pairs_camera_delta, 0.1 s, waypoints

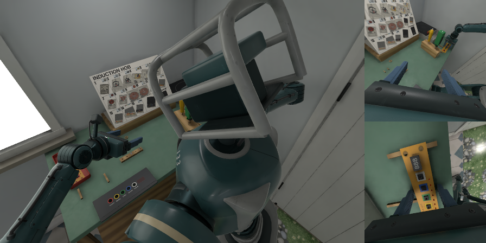R 245 -4 1091, 2 73 68, 63 52 -58, 60. L -196 54 644, 36 -16 92, 92 24 -32, 86. Base. Camera 1488, -3 -74 -67

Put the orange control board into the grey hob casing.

R: position x=+0 y=-1 z=+1 rotation rx=-0.4 ry=+0.2 rz=-0.7 grip=-40 | L: position x=+0 y=+0 z=+0 rotation rx=-0.2 ry=-0.2 rz=+0.3 | base forward=+0 left=+0 turn_left=+0.0
